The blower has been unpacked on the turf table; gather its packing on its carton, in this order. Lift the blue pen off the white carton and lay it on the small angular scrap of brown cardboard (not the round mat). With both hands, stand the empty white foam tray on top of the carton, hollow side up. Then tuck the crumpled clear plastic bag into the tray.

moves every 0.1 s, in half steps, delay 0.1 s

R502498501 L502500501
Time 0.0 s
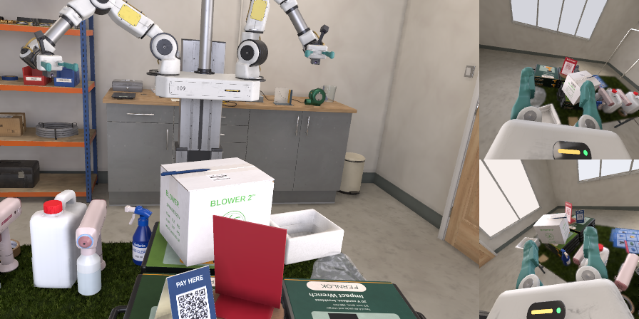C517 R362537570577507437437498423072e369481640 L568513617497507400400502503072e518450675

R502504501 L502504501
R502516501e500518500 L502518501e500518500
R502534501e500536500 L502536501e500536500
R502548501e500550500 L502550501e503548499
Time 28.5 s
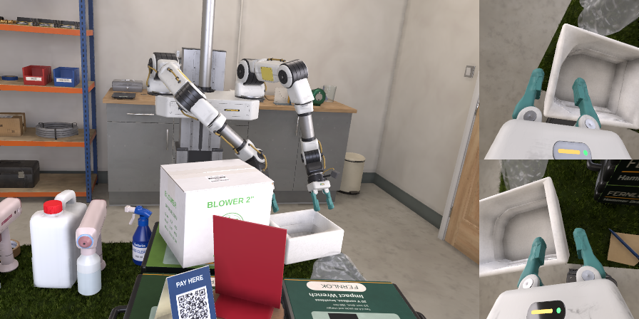C517 R534647570529575440410500456044e458557601 L585647586525581447410500457046e545531617

R497498501498500499503
hold
hold
hold
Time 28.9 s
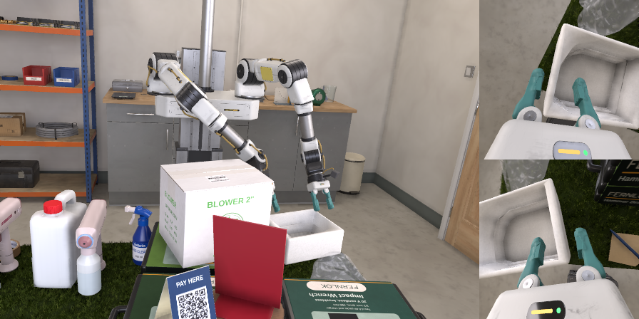C517 R534646570529574439410500457047e458557602 L585647586525581447410500457046e545531617

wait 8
L496496502
hold
L496496502
L496496502
hold
hold
R500514496e510506511 L502514497
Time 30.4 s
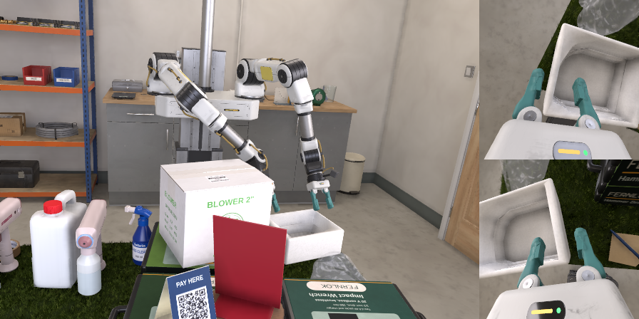C517 R534646570529574439410500457047e458557601 L585647586525581447410500457046e545530617

R505530492e526514523 L506530490501498498500
R507542488502500501500e534520533 L510542488
R509540489e531526536 L510542485
R506534490e524530534 L507538488
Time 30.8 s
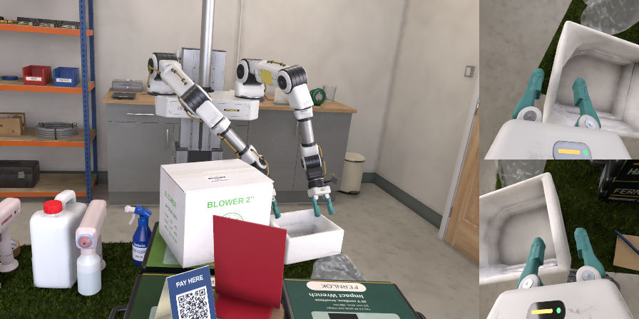C517 R535653568529575440410500457047e462560605 L586653584526581448410500456046e546536617

R504528493 L505530492
R500516496 L502516497
hold
R498498503
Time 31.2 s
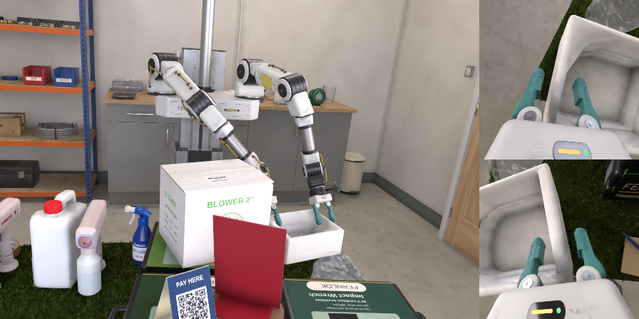C517 R537658566529575440410500457047e466565611 L588659582526581447410500456046e547543617

R498498503498498499465 L499498502500500500463
hold
hold
hold
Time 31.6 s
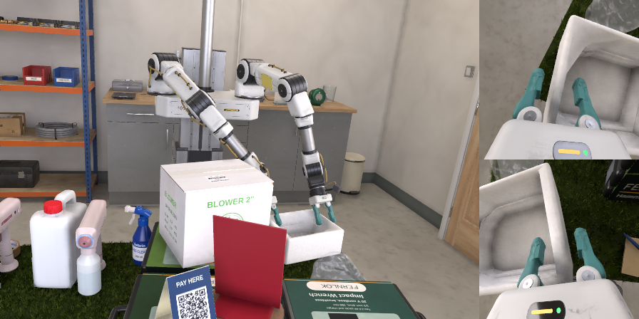C517 R537658566529574440410500456047e466565611 L588659582526581448410500456040e547543618

hold
L497496501500500500496
hold
hold
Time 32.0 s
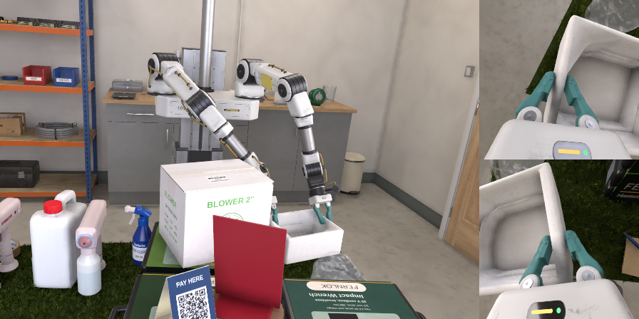C517 R537658566530574440410500456017e466565611 L588659582526581448410500456011e547543617

R494498501500500500493
hold
hold
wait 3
R496466500 L497466501
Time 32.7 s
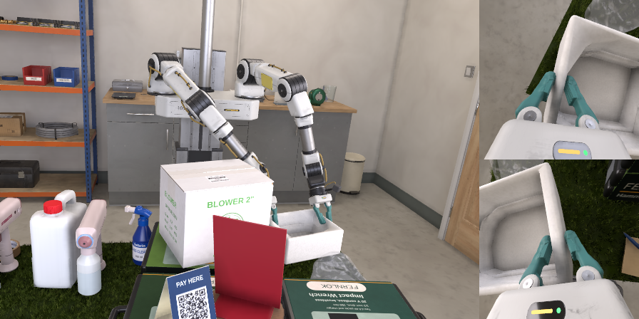C517 R537658566530574440410500456017e466565611 L588659582526581448410500456011e547543617

R494432498 L494432498
R492398495e497396456 L492400495
R490386494e498380466 L490386494
R486378491e499370478 L488378493
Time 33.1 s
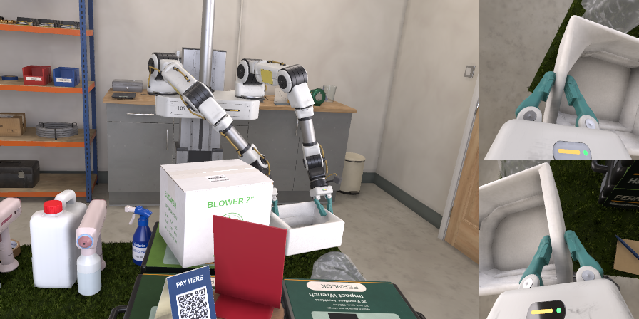C517 R536650566530574440410500456017e464554605 L587651582526581448410500456011e545533616

R485376490 L486378491
R481376485 L482378487e480392532
R477378481 L477380481e477398540
R470382476 L470382476e474404545
